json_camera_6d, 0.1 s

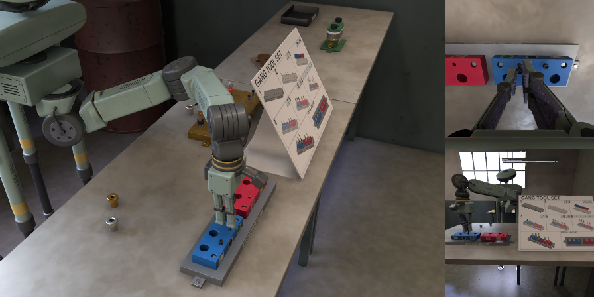R 11 151 983, 1 83 56, -41 52 -75, 9. Base. Camera 767, -1 -83 -56
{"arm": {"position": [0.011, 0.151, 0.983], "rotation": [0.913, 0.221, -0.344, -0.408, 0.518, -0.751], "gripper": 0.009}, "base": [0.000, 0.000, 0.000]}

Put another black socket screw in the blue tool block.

{"arm": {"position": [0.012, 0.161, 0.991], "rotation": [0.913, 0.221, -0.342, -0.407, 0.519, -0.751], "gripper": 0.000}, "base": [0.000, 0.000, 0.000]}
